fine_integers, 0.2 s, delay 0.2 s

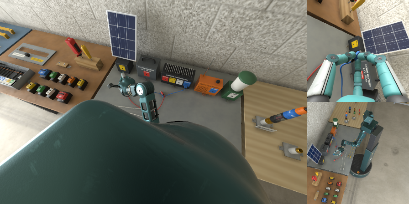R 281 458 173, 37 85 -36, 87 -18 46, 9, tips 0 -15 151, 7 4 149, -13 7 152. Base. Head 41 64. Camera 76 41 720, 33 29 -90, 66 -75 0
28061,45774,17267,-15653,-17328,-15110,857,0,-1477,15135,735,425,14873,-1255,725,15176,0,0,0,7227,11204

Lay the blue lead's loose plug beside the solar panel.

26945,48787,17320,-14648,-18293,-14070,0,0,-1013,14928,742,424,14878,-860,127,14880,3,0,1,7222,11204
